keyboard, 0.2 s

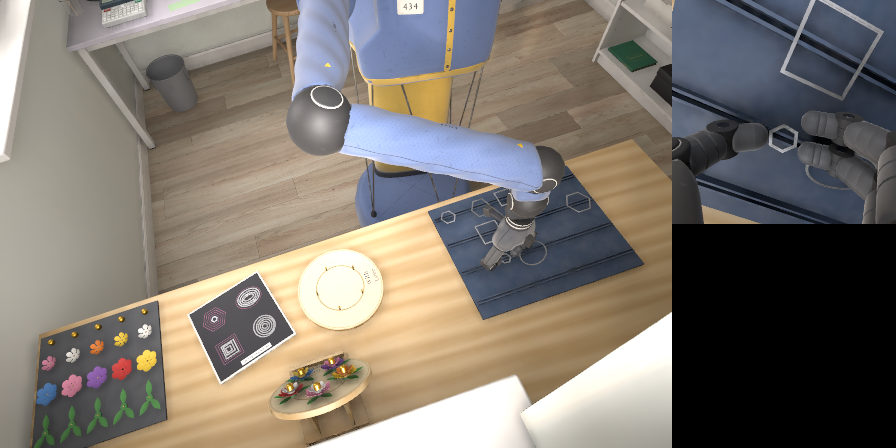R 302 1050 521, 1 100 1, 78 -1 62, 27, tips 0 -25 159, 15 24 160, -15 24 160. Base. Camera 1848, -11 84 53, 99 13 0

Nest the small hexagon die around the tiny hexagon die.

> x3 thumb 0 3 0 index 0 -2 0 middle 0 -2 0
